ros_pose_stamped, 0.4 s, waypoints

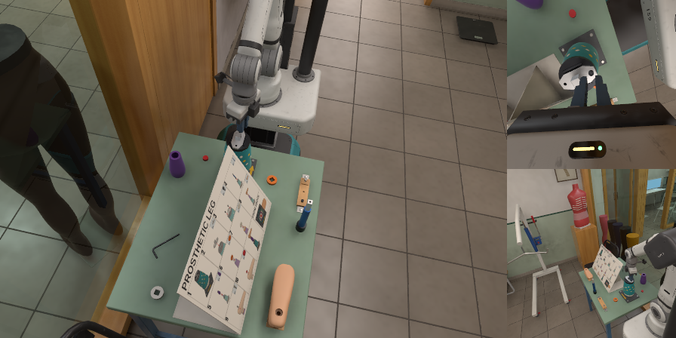R 355 -13 219, -1 0 -100, -93 36 1, 13. Base. Camera 1109 108 1105, -56 -5 -82, -19 98 6
pose: {position: {x: 0.3551, y: -0.0128, z: 0.2188}, orientation: {x: 0.564, y: -0.826, z: -0.002, w: 0.003}}
gripper: {position: 0.0126}
base: {forward: 0.0000, left: 0.0000, turn_left: 0.000}

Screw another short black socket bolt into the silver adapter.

pose: {position: {x: 0.3752, y: 0.0420, z: 0.2288}, orientation: {x: 0.711, y: -0.704, z: 0.000, w: 0.004}}
gripper: {position: 0.0231}
